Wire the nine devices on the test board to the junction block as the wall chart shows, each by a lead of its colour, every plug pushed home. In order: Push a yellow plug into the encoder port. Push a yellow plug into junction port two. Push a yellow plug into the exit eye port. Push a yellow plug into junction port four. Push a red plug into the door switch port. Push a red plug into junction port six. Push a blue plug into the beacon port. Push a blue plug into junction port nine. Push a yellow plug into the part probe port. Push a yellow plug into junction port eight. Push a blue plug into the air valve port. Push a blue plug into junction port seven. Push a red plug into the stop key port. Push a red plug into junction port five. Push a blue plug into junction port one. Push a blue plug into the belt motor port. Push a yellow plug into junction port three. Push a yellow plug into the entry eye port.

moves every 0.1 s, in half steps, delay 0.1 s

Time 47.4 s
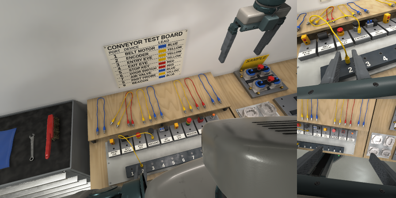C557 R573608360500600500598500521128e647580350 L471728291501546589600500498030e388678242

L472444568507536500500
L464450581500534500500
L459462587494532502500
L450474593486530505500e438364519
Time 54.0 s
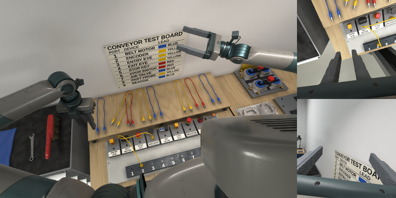C557 R525626409407495537536521591128e660619341 L418668323500599484600500504030e364585269

R451670520410512465500
R446652499422508462500
R447638481431506460500
R454626466434506458500
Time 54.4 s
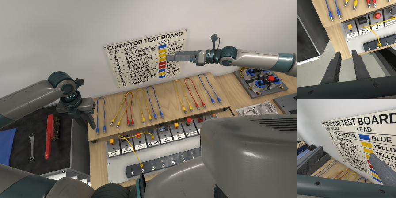C557 R516654412413534536549555568128e651622349 L418668323501599484600500504030e364585269

R464618452439504458500
R474608442442504455500
R483598434446502455500
R490586426449502455500e426494544
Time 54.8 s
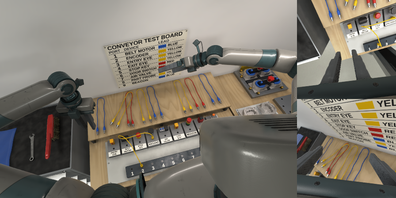C557 R511674403426565520565561545128e639621358 L418668323500599484600500504030e364585269

R498574423454502454500e425502540
R505564421456500455500
R514550422459500455500
R519540423464500455500e431492531
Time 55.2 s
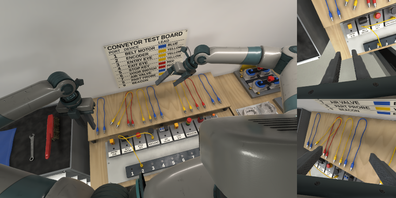C557 R510685391444583502579553530128e630621363 L418668323501599484600500504030e364585269

R525530424467500457500e433496527
R526520428471498459500e438496524
R530512435473498461500e442492521
R531506439476496463500e441494520
